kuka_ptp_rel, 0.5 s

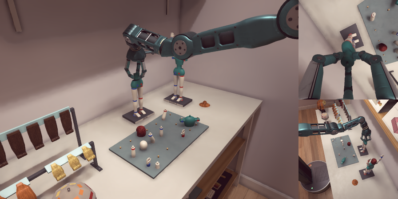R joints -4 66 37 -39 -78 -116, 729 -27 243, 11 -5 -99, -53 84 -10, 24, tips 0 -21 151, 17 10 151, -17 10 151. Torso joints 677. Base. Camera -10 674 596, 61 -66 -44, -74 -67 -2

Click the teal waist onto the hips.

PTP_REL {A1 0.00, A2 -0.11, A3 -1.40, A4 -0.21, A5 1.18, A6 0.97}
GRIP(9.0)
